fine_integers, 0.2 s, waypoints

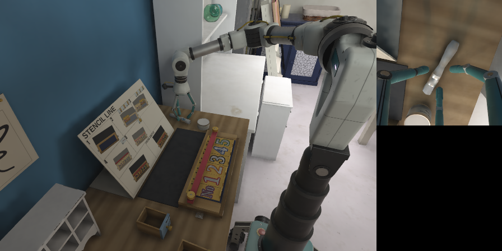R 606 -271 22, 0 1 -100, -22 -98 -1, 49, tips 0 -31 200, 27 15 200, -26 16 200. Base. Camera 176 634 716, 32 -73 -60, -92 -39 -2
60645,-27146,2247,-31158,3476,-49,4864,0,-3057,19970,2696,1532,19977,-2628,1563,19995,0,0,0

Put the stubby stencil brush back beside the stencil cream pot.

60630,-27157,7093,-31158,3485,-33,4989,0,-3093,19966,2764,1553,19970,-2690,1616,20007,-1,2,1
